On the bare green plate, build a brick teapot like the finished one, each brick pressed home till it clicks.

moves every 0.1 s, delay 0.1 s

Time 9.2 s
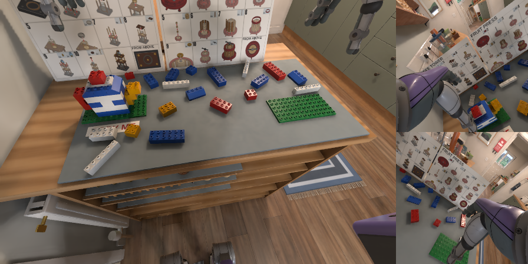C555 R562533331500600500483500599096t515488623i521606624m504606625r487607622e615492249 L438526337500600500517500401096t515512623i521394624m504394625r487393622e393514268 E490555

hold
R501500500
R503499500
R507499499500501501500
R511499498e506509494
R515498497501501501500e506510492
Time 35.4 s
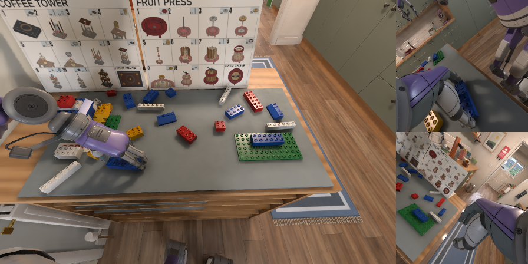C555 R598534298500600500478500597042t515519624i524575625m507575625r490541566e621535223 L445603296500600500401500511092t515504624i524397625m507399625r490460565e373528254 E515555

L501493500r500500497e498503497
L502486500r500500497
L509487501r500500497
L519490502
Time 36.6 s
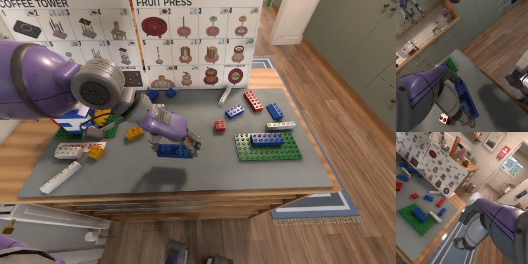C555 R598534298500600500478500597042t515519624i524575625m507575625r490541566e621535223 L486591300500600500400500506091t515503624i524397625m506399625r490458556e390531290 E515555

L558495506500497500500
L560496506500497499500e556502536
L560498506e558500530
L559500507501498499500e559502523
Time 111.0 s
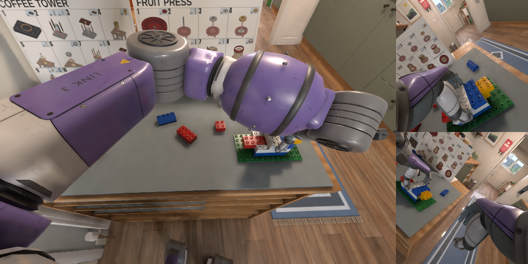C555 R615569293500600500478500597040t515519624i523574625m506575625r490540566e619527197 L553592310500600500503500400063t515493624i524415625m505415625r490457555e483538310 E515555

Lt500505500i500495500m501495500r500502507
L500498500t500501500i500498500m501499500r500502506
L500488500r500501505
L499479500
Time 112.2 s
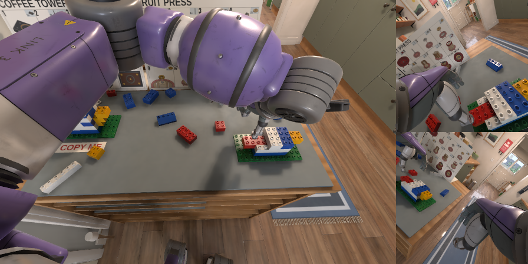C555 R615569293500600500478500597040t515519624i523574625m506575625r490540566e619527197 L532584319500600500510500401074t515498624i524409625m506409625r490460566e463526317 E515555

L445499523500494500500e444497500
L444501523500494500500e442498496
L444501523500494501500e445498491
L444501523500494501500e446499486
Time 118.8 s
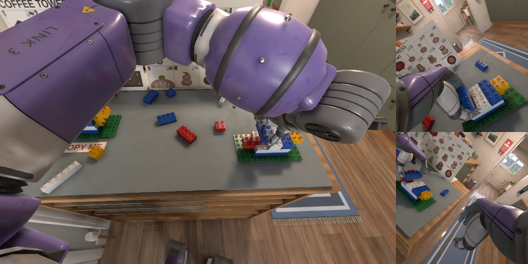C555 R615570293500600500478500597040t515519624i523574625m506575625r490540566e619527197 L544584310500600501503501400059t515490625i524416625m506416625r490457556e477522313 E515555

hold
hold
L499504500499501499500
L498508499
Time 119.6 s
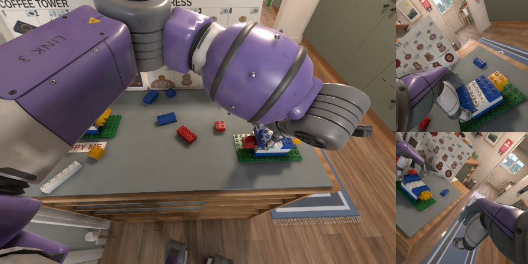C555 R615570293500600500478500597040t515519624i523574625m506575625r490540566e619527197 L544590310500600500502500400058t514490625i524417626m507416625r490457556e477525314 E515555

L500506500
L500505500
hold
L500502500
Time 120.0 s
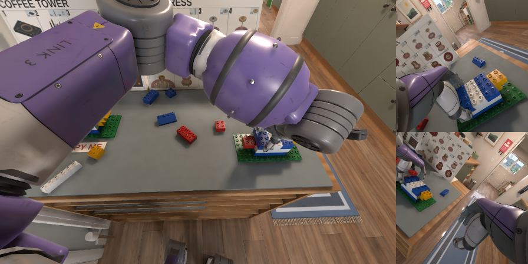C555 R615570293500600500478500597040t515519624i523574625m506575625r490540566e619527197 L544591310501600500502500400058t515490624i524417625m507417625r490457556e477526313 E515555

hold
Lt502480497i499509499
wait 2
L500505500t502469494i499515498m499515497r500500501
L499507500t504458489i498520497m499520495
L499511500499500500500i498520497
L498515500t504457488i498522497m499521495
L498517500r500500499e501506500
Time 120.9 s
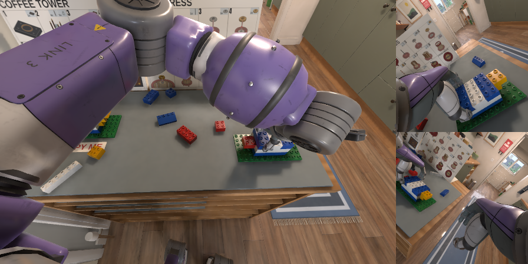C555 R615570293500600500478500597040t515519624i523574625m506575625r490540566e619528197 L545592310501600500502500400057t515489624i524417625m506417625r490457556e477527314 E515555

L498517500m500521495
L499515500
L499512500
hold
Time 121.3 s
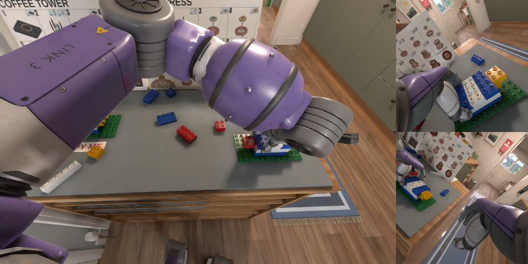C555 R615569293500600500478500597040t515519624i523574625m506575625r490540566e619527197 L544595310501600500502500400057t515489624i523418625m506418624r490457556e477528314 E515555

hold
L500500500t502466493i499516498m500516497
L500492500t501488499i500506500m500506500
L501492500t500501500i500499500m499500500
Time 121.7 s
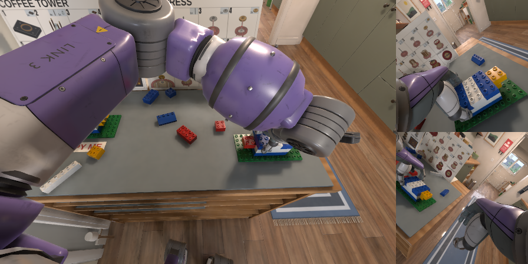C555 R615569293500600500478500597040t515519624i523574625m506575625r490540566e619527196 L544594310501600499502499400058t515490624i524417625m507417625r490457556e477527313 E515555

Lt500501500m500499500
L500498499t500501500i500498500m500498500
Lt500501500i500498500m500498500
Lt500505500i500494500m500495500r500501502
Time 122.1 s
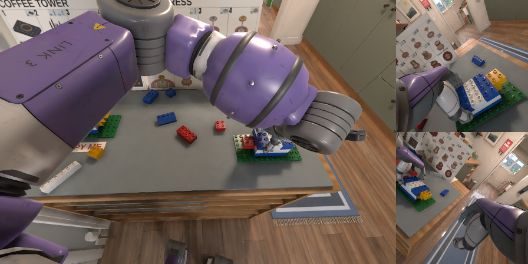C555 R615569293500600500478500597040t515519624i523574625m506575625r490540566e619527197 L544592310501600499502499400063t515493624i524415625m506415625r490457556e477526313 E515555

Lt500508500i500492500m500492500r500501505
Lt500505500i500496500m500495500r500501505
L500498500t500501500m500499500r500501505
L500487500r500501505
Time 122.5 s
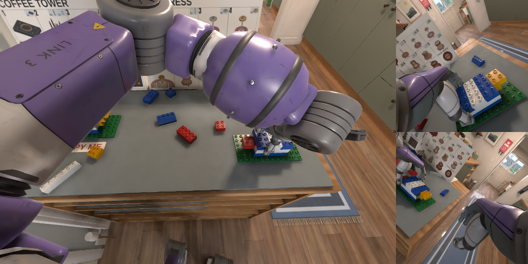C555 R615569293500600500478500597040t515519624i523574625m506575625r490540566e619527197 L544592310501600499502499400076t515499624i524408625m506408625r490458560e477526313 E515555

L499478501t500496500i500503500m500503500r500502505
L497483503500501500500t500491500i500508500m500508500
L492492507500503500500t500487500i500512500m500512500e489492503
L480497517500507500500t500488500i500512500m500512500e472492507
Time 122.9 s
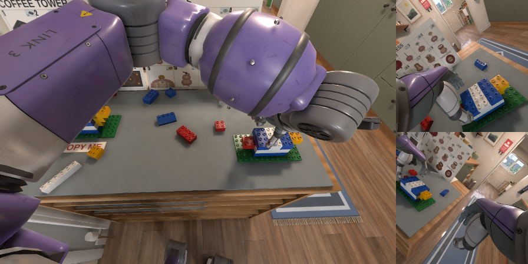C555 R615569293500600500478500597040t515519624i523574625m506575625r490540566e619527197 L543585311501600499501499400064t515493624i524414625m506414625r490460566e475523314 E515555

L468498527500510500500t500497500i500502500m500501500e453492510
L459498534500513500500t501485498i499507499m500507499r500499498e441493508
L454499539500515500500t500498500i500503500m500503500r500499500e430494504
L453499539500515500500t500501500i500501500m500501500r500500501
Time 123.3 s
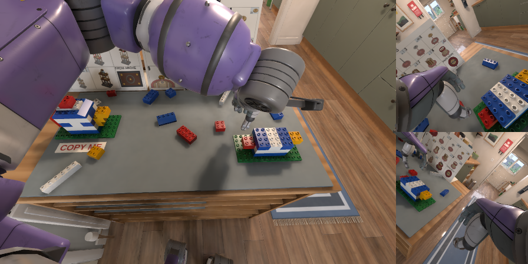C555 R615570293500600500478500597040t515519624i523574625m506575625r490540566e619527196 L529584323501600499485500401041t515480624i523424625m506423625r490460565e457520317 E515555

L451500540500516500500t501488498i500508499m500507499r500500499
L451502540500516500500t500500501i500501500m500501500r500500501
L452503541500515500500t500491499i500505500m500505500r500500499e444502482
L454506540500515500500t499507501i500496501m500497501r500500501e454502481
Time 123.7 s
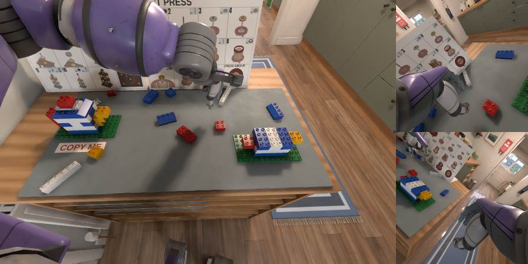C555 R615569293500600500478500597040t515519624i523574625m506575625r490540566e619527196 L508585341500600499461499408033t516476624i524428625m506428624r490460565e427520314 E515555

L453507540500516500500e461505481
L452509540500516500500e469505483
L453509539501515500500e477505486
L454510538501515500500e483507489
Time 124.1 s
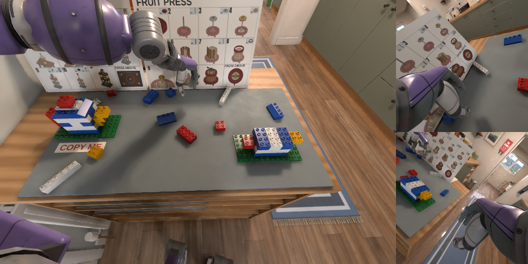C555 R615569293500600500478500597040t515519624i523574625m506575625r490540566e619527196 L487588358500600499441499419040t515481624i523425626m506425625r490460566e409521306 E515555

L460510534501514500500e492508495
L473510524501509500500
L485510513500505501500
L493510506500503501500
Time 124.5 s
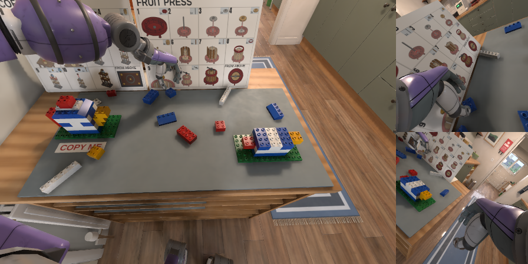C555 R615569293500600500478500597040t515519624i523574625m506575625r490540566e619527196 L472592371501600499429500430041t515481624i523425626m506425625r490460566e404525303 E515555

L498511501
L500507500
L501503499
hold
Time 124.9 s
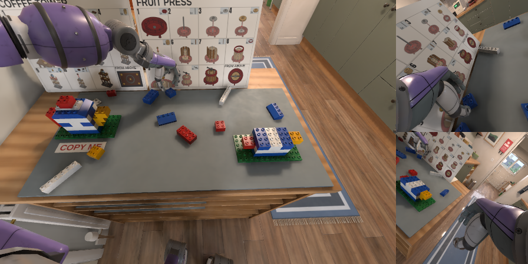C555 R615569293500600500478500597040t515519624i523574625m506575625r490540566e619527197 L471596372500600499427499431041t515481624i523425626m506425625r490460566e405527304 E515555

hold
L500500500
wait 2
L500507500501500500500
L500514500t500496500i500503500m500503500
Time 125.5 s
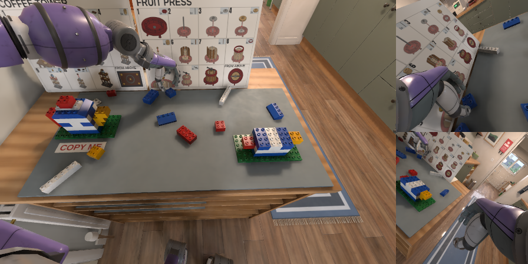C555 R615569293500600500478500597040t515519624i523574625m506575625r490540566e619527197 L471596372500600500427500431041t515481624i523425626m506425625r490460566e405527304 E515555

L500516500t500494500i500505500m500505500
L499513500i500506500m500505500
L500507500t500495500i500506500m500505500
L500502500t500496500i500506500m500505500
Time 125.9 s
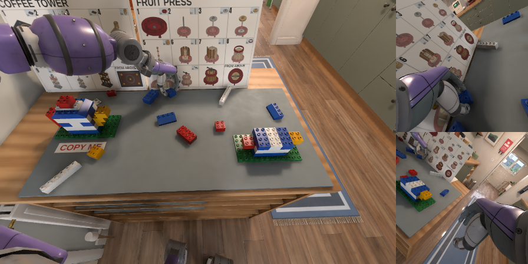C555 R615569293500600500478500597040t515519624i523574625m506575625r490540566e619527197 L471602372500600500427500431031t515476624i524430626m506430625r490460566e406530304 E515555

Lt500501500i500501500m500505500
Lt501494499i500504499m500502499
Lt502486497i499507498m500505498r500500497
Lt502479494i499509497m500507496
Lr500500497
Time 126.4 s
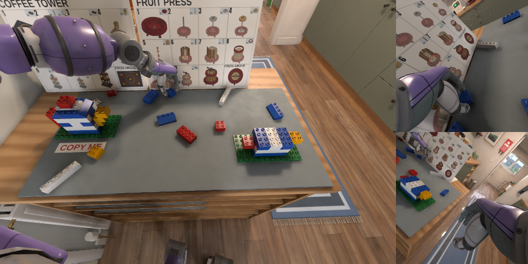C555 R615569293500600500478500597040t515519624i523574625m506575625r490540566e619527197 L471602372500600500427500431027t515475625i524433626m506432625r490459564e406530304 E515555

Li499511497m499509497r500500497
L500499500
L500492500500499499500r500500497
L502485499
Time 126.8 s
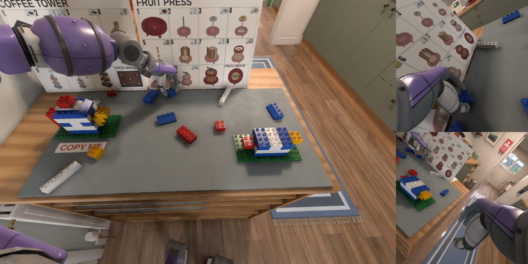C555 R615569293500600500478500597040t515519624i523574625m506575625r490540566e619527196 L471602372500600500428500431026t515474624i524433625m506432625r490459561e406530304 E515555

L508483495500498500500m500509497r500499497
L516484490500496500500e502485501
L529486481500493500500e505485503
L541486472500490500500r500499498
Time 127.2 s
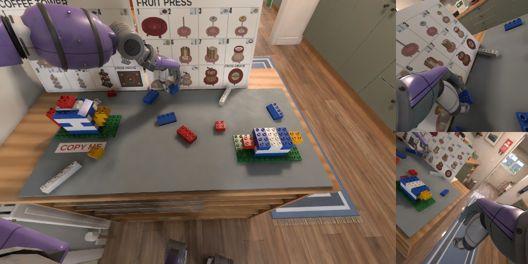C555 R615570293500600500478500597040t515519624i523574625m506575625r490540566e619528197 L476595369501600500431501427026t515474624i524433625m506432625r490459558e405526304 E515555

L547486467500487500500
L549484467500486500500
L549486467499487500500e530492516
L549487467499487500500e537489517
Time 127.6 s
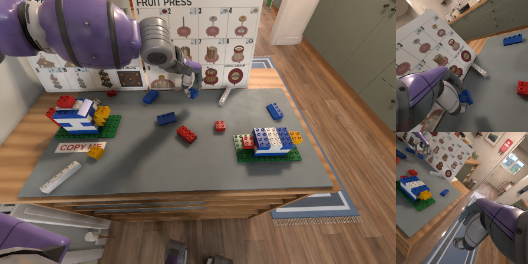C555 R615569293500600500478500597040t515519624i523574625m506575625r490540566e619527197 L496589354500600500446500416026t515474624i524433625m506432625r490458556e412522308 E515555

L550486466500486500500e546492518
L550487466500486500500e551492516
L549490467500487500500e556494513
L549489468500487499500e559493508
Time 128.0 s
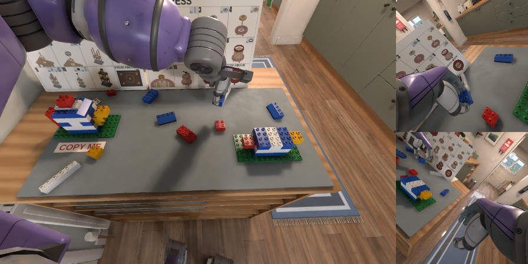C555 R615569293500600500478500597040t515519624i523574625m506575625r490540566e619528197 L518582339500600501464501407026t515474624i524433625m506432625r490458556e431518315 E515555

L548493466499487500500e563495503
L550492466500487500500e565496498
L549496466500487500500e567501492
L549496466500487500500e566502486
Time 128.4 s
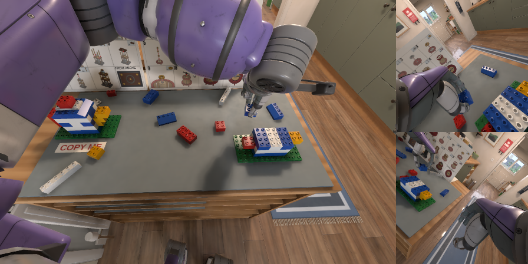C555 R615569293500600500478500597040t515519624i523574625m506575625r490540566e619527197 L537580327500600500480500402026t515474624i524433625m506432625r490458556e459516317 E515555

L546497468500488500500e560510483
L539499473500490499500e548516483
L526500482500493499500e533510486
L514500490500496500500e519506491
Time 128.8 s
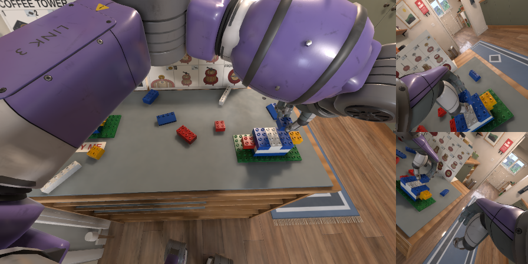C555 R615570293500600500478500597040t515519624i523574625m506575625r490540566e619528197 L558579312500600500500500400026t515474624i524433625m506433625r490458556e484520310 E515555

L506505496e509508496
L502508499e501510500
L500506500
hold
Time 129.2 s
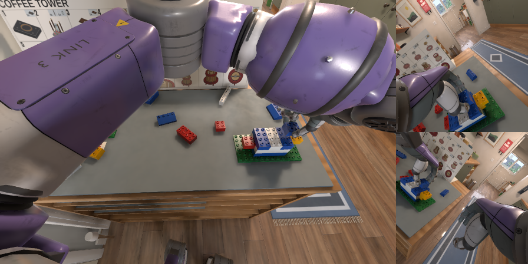C555 R615569293500600500478500597040t515519624i523574625m506575625r490540566e619527197 L560581310500600500503500400026t515474624i524433625m506432625r490458556e489523308 E515555

hold
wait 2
L499506500500499500500
L498510500e499513501
L499510499500499500500e501516500
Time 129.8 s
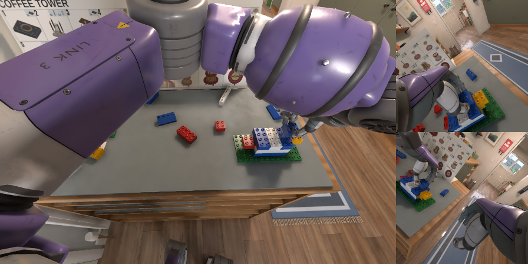C555 R615570293500600500478500597040t515519624i523574625m506575625r490540566e619527197 L560582310500600500503500400026t515474624i524433625m506432625r490458556e489525308 E515555

L500508500e500512500
L500507500e500508500
L499505500
hold
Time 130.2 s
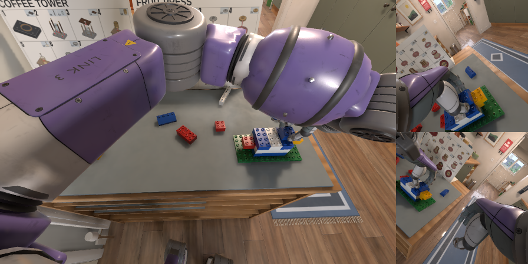C555 R615569293500600500478500597040t515519624i523574625m506575625r490540566e619527197 L560585310500600500504500400026t515474624i524433625m506433625r490458556e489530308 E515555

L500503500
hold
hold
L500501500
L499499500
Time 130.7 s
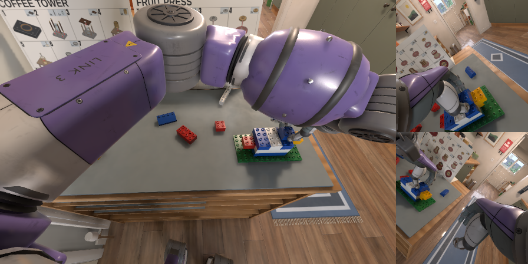C555 R615569293500600500478500597040t515519624i523574625m506575625r490540566e619527197 L560585310500600500504500400026t515474624i524433625m506433625r490458556e489530308 E515555

L499499499
L500500499500501500500
L500502499t503481495r500499500
L500503500
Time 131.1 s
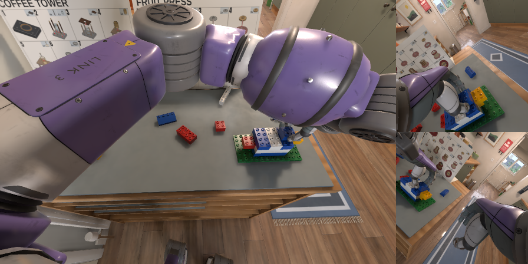C555 R615569293500600500478500597040t515519624i523574625m506575625r490540566e619527197 L560585310500600500503500400026t515474624i524433625m506433625r490458556e489530308 E515555

L500503500
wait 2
L500503500t503472491i498515496m499513496
L500505500t504469489i497516495m499514495
L500508500i497517495
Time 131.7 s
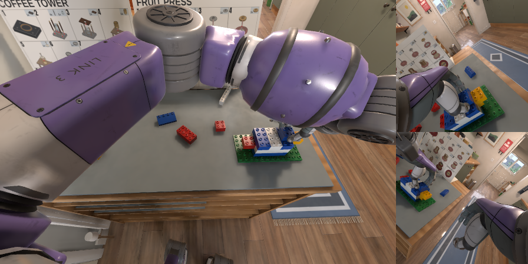C555 R615569293500600500478500597040t515519624i523574625m506575625r490540566e619527197 L560586310500600500503500400026t515474624i524433625m506433625r490457556e489530308 E515555

L500510500t504469488m500514494
L500509500
L499510500500500501500
hold
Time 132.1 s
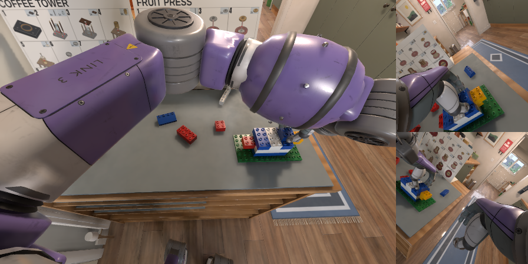C555 R615569293500600500478500597040t515519624i523574625m506575625r490540566e620527197 L560587310501600501503501400025t515474624i523433625m507433624r490457556e489531308 E515555

hold
L500504500t502476493i499512497m499511497
L500500500t501492498i500504499m500504499
L500500500t500501500i500499500m500500499
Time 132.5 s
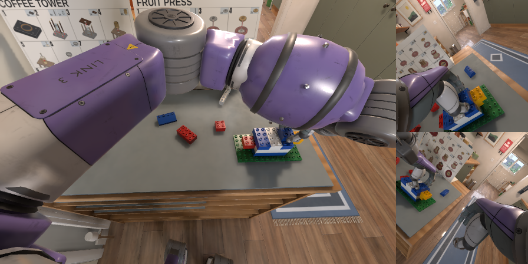C555 R615569293500600500478500597040t515519624i523574625m506575625r490540566e619527197 L560587310500600501503501400026t515474624i523433625m507433625r490457556e489531308 E515555

Lt500501500m500499500
Lt500501500i499498500m500498500
L500500500t500502500i500498500m500498500
Lt500505500i500494500m500494500r500501501
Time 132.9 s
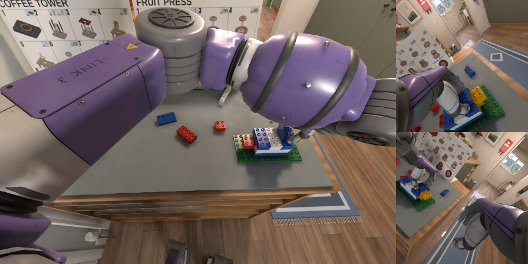C555 R615569293500600500478500597040t515519624i523574625m506575625r490540566e619527197 L560587310500600501503501400031t515476624i523431626m507431625r490457556e489531308 E515555

Lt500505500r500501505
Lr500503507
L500498500r500502507
L500492500r500501505
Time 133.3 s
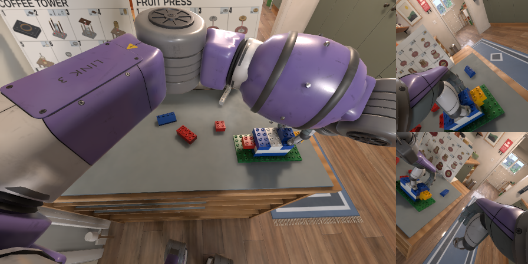C555 R615569293500600500478500597040t515519624i523574625m506575625r490540566e619527197 L560586310500600501503501400041t515481624i523425626m507425625r490459562e489531308 E515555

L500485500
L500480500
L500480500r500500501
L500487500e499490500
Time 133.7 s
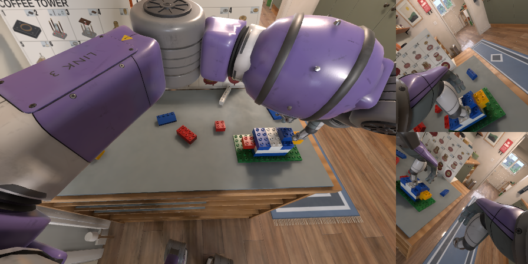C555 R615569293500600500478500597040t515519624i523574625m506575625r490540566e619527197 L560580310500600501503501400041t515481624i523425626m507425625r490459565e489528308 E515555

hold
L500500500
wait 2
Lt500503501i500496501m499504499
Lt500512502i498485502m498519487
